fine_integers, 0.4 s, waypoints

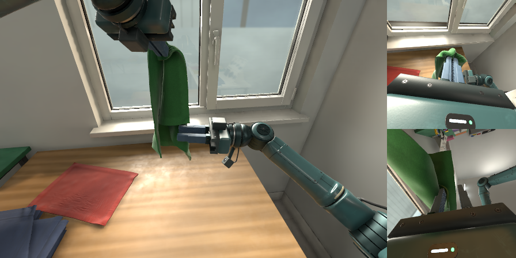R 501 31 1122, 2 100 4, -100 2 0, 30. L 513 70 1326, 81 -21 -55, -24 -97 1, 3. Base. Head 0 32. Camera 119 0 1369, 85 0 -52, 0 -100 0
50107,3079,112165,-11664,11904,12188,3028,51320,6989,132647,26428,-3224,14256,318,0,0,0,17,5513

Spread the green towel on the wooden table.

50107,3073,112507,-11657,11932,12151,3028,51349,6995,132637,26362,-3198,14304,0,-61,0,-4,17,5672
